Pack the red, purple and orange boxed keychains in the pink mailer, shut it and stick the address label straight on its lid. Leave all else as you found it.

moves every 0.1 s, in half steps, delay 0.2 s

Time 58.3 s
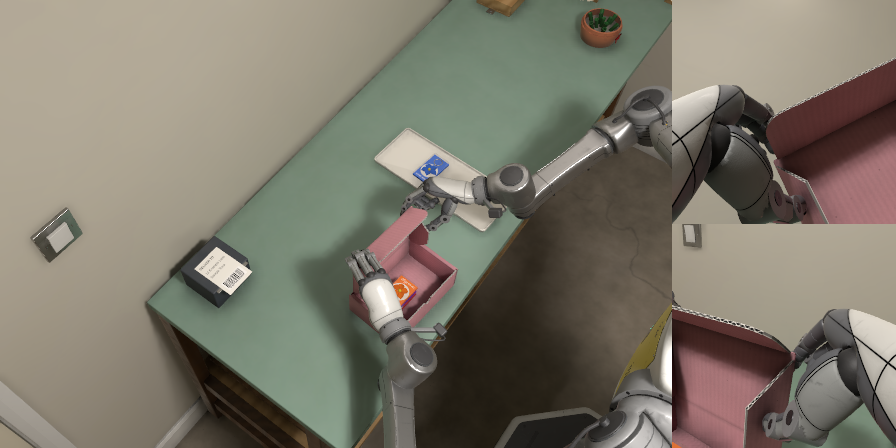C556 R535832472442577472423460550027t514521634i516580635m507547580r489544571e663790509 L507826436467552579529585457055t513485633i525414635m506414635r489414631e527822299

L502498499
R501498497 L504506499501500502500t500499500i500499500m500499500r500498500
R500498494499498498500 L505518496504498505500t500500499
R503498490500498500500 L508522493506498506500i500499500m500499500e519522500
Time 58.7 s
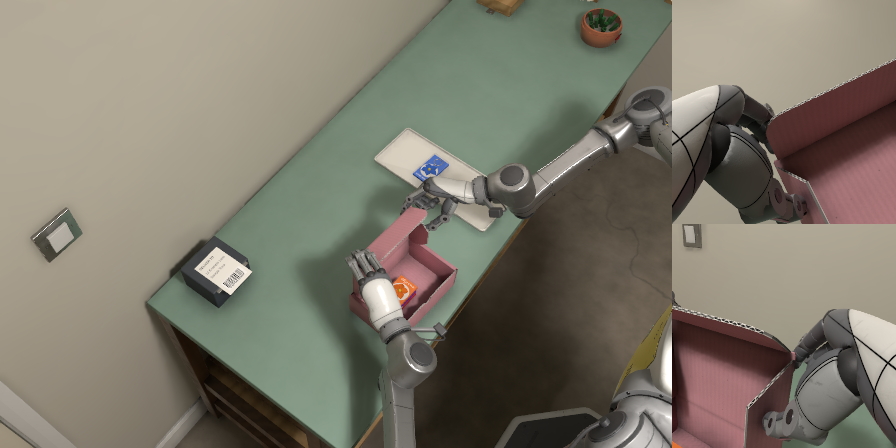C556 R536832472442577472423460550026t514522634i516580635m507547580r489544571e663790509 L507826436467552579529585457055t513485634i525414636m506414635r489414631e527822299

R509500489504500505500 L513518489510500509500t500502500
R516502484508500510500e513526494 L518516485513500513500i499504499
R522506478511500513500e518536490 L521518482516500516500t500499501i499501500m500501500r500501500
R526508476513500514500e523546486 L524522479517500518500t500493500i499503500m500503500r500503500
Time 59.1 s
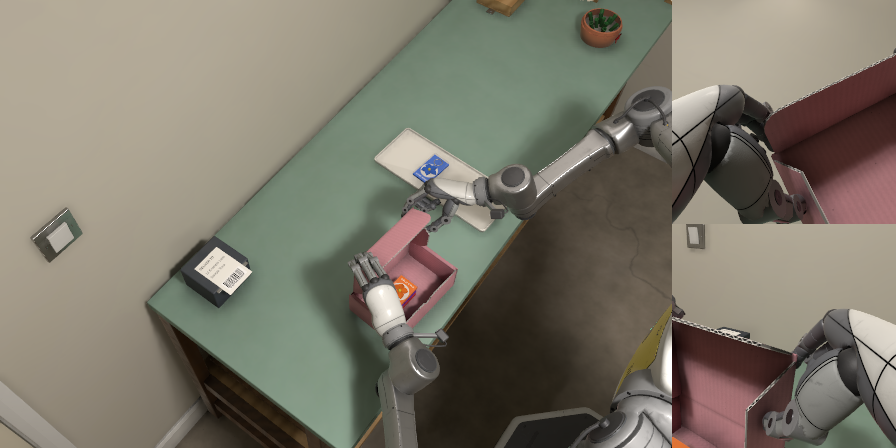C556 R537833470441576473423458549025t514522634i516580635m507547580r489544571e665792508 L509829434463544582524590462060t513485634i525408636m506410635r489412631e532826297

R527512474514500516500e523552481 L528524476514500516500t501487498i500506500m500504499
R526516472515500518500 L531524474508502510500t501483497i499511500m500507499
R525518474515500518500i500498500 L531524472503502503500t500487498i499510500
R526522476514500516500 L531524472t499497500i500506500m500505500
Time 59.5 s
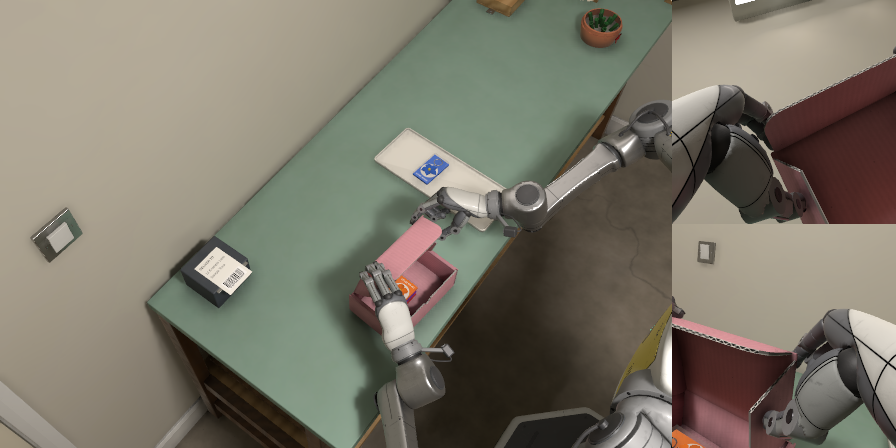C556 R541834466434572480428447544025t514523634i516581635m507547580r489544571e669800506 L513832430458530585513595473057t513481634i525408635m506409636r489414631e533827295

R522524478514500516500 L529526475498500501500t498504501i500503500m500503500
R519522481513498514500t500501500i500498500 L526526476491502503500t498507501i500501500
R518522485515496512500t500500499e516526484 L523522475480502505500t498507501i499500500m500502500
R516520490521490505500t500500499i500497500 L519518476472502503500t499505500m500502500
